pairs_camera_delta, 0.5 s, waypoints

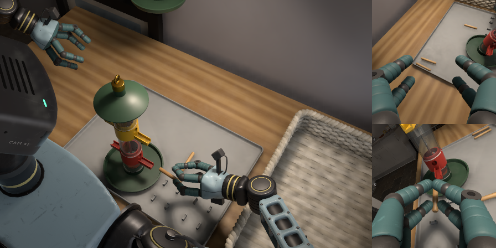R -17 127 965, -85 -15 51, 53 -33 78, 0, tips 18 -9 130, 19 5 130, -19 13 131, -19 -9 131. L -299 -201 1074, 77 43 46, -10 80 -59, 60, tips 19 38 131, 19 -38 131, -19 -38 131, -19 38 131. Base. Camera 970, 1 -59 -81

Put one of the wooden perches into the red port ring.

R: position x=-48 y=-24 z=+31 thumb thumb_x=+0 thumb_y=+1 thumb_z=-1 index index_x=+0 index_y=-4 index_z=-1 middle middle_x=+0 middle_y=-6 middle_z=-1 ring ring_x=+0 ring_y=+5 ring_z=-2 | L: position x=+0 y=+0 z=+1 rotation rx=+0.0 ry=+0.3 rz=+0.4 grip=-1 thumb thumb_x=+0 thumb_y=-1 thumb_z=+0 index index_x=+0 index_y=+0 index_z=+0 middle middle_x=+0 middle_y=+0 middle_z=+0 ring ring_x=+0 ring_y=+1 ring_z=+1 | base forward=+0 left=+0 turn_left=+0.0
